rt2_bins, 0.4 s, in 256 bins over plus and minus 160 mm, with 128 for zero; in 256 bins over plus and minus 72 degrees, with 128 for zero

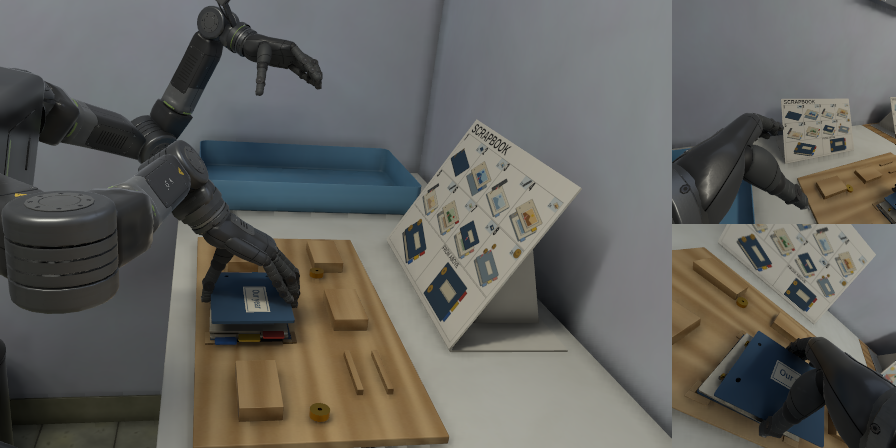R 465 -159 49, 3 1 -100, 100 1 3, 96, tips 16 -16 121, 21 110 121, 4 108 125, -12 109 120, -28 101 104. L 548 282 292, 21 -72 -66, -96 -3 -28, 96, tips 15 12 123, 21 -106 124, 4 -106 125, -13 -107 122, -28 -104 102. Base. Camera 405 -1064 521, 18 92 -36, 98 -16 10

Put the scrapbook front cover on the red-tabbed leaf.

0 128 140 124 130 128 127 2 128 128 128 128 128 128 128 128 128 128 128 128 128 128 128 128 128 128 128 128 128 0 128 128 128 128 128 128 128 128 128 128 128 128 128 128 128 128 128 128
